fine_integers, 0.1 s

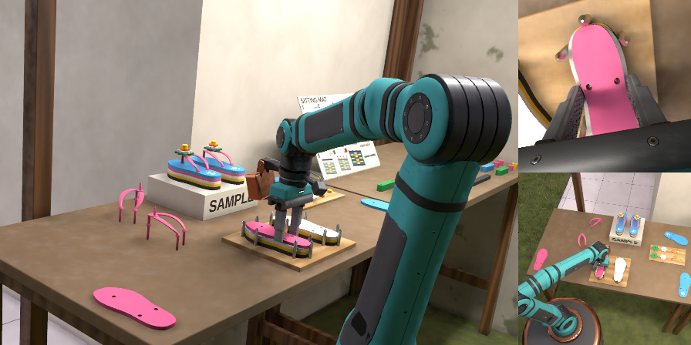R 426 -99 49, 0 0 -100, -32 95 0, 49. Camera -636 732 526, 80 -55 -25, -54 -83 11
42623,-9878,4914,-5064,31003,57,4866

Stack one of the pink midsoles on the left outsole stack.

42619,-9926,4941,-5064,30997,60,6821
